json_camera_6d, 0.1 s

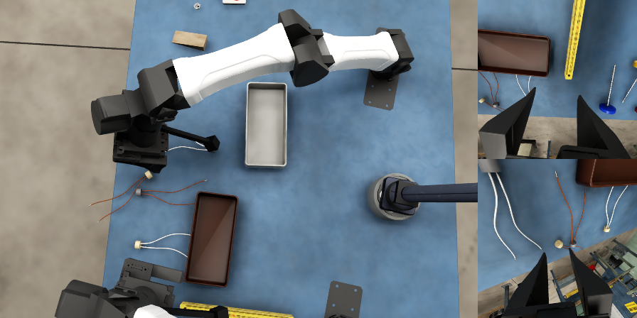R -172 4 871, -34 51 79, 9 86 -51, 41. L -118 264 768, 0 16 99, -23 96 -16, 75. Camera 915, 0 -18 -98
{"right": {"position": [-0.172, 0.004, 0.871], "rotation": [0.937, 0.096, 0.335, 0.094, 0.857, -0.506], "gripper": 0.041}, "left": {"position": [-0.118, 0.264, 0.768], "rotation": [0.972, 0.230, -0.039, -0.233, 0.960, -0.157], "gripper": 0.075}}

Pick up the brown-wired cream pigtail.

{"right": {"position": [-0.175, 0.004, 0.871], "rotation": [0.908, -0.001, 0.420, 0.207, 0.871, -0.446], "gripper": 0.041}, "left": {"position": [-0.118, 0.264, 0.768], "rotation": [0.972, 0.230, -0.039, -0.233, 0.960, -0.157], "gripper": 0.075}}
